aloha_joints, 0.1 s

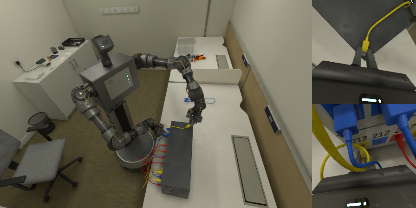R joints 48 7 -103 90 -1 -63 -96, 466 90 38, 61 34 -71, 49 -87 0, 15. L joints 99 16 -129 65 -51 36 -148, 621 189 215, -10 -23 -97, -91 41 0, 15. Torso joints 807. Base. Camera 924 -430 1127, -51 49 -71, 75 66 -9
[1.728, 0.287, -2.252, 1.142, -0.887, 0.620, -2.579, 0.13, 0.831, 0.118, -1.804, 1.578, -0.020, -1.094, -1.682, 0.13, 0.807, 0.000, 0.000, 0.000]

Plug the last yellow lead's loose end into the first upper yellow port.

[1.699, 0.267, -2.271, 1.092, -0.877, 0.633, -2.594, 0.00, 0.840, 0.100, -1.801, 1.531, -0.009, -1.060, -1.684, 0.00, 0.805, 0.000, 0.000, -0.001]
